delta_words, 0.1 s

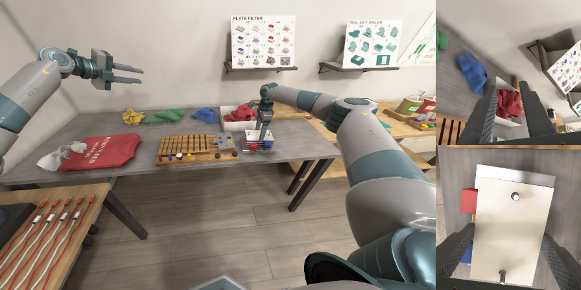R 246 521 694, 0 100 0, 2 0 100, 99. L -354 195 693, 52 35 78, 44 -89 11, 34. Base. Head -18 41. Camera 611, 0 66 75, 100 0 0

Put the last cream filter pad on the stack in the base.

R right 0 tipaway 0 open 15 L right 0 B500500500
